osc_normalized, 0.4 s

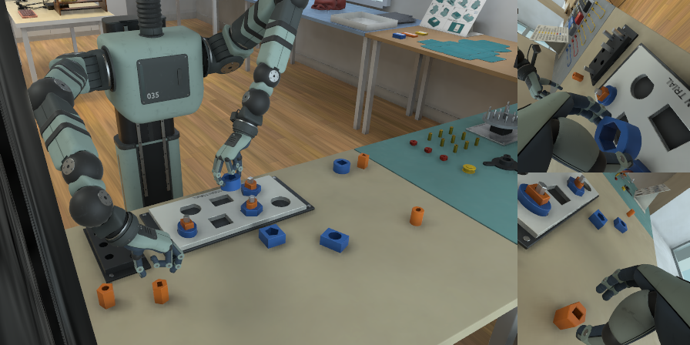R 629 -215 82, 0 1 -100, 17 99 1, 44, tips 12 11 105, 20 67 105, 6 68 105, -9 34 55. L 412 55 107, 10 2 -99, -26 97 0, 46, tips 14 -10 105, 21 -68 105, 5 -69 105, -8 -36 47. Base. Camera 1344 -406 698, -75 44 -49, 50 87 1

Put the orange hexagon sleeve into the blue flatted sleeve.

[-0.001, -0.002, 0.000, 0.000, 0.000, 0.000, -0.09, 0.000, 0.000, 0.000, 0.000, 0.000, 0.000, 0.000, 0.000, 0.000, 0.000, 0.000, 0.000, -0.176, -0.447, -0.094, -0.002, -0.031, -0.749, 0.22, 0.000, 0.000, 0.000, 0.000, 0.000, 0.000, 0.000, 0.000, 0.000, 0.000, 0.000, 0.000, 0.000, 0.000, 0.000]
